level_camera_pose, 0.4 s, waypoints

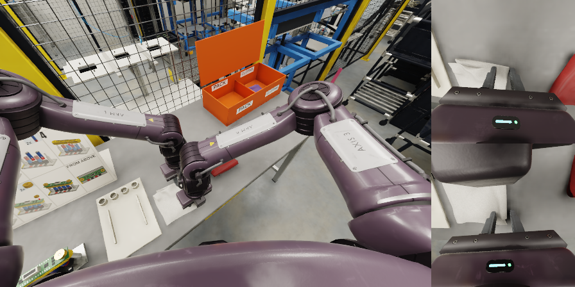R -82 614 195, -13 99 4, 81 9 59, 30. L -141 615 277, -2 99 -11, 81 8 58, 30. Base. Head -6 53. Camera 629, 0 80 60, 100 0 0
R480654299487599504581509559030 L465654319498599489581508558030 B500500500 E500500

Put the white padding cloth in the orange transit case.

R479654298488599504581507559026 L464654319499599490581507558024
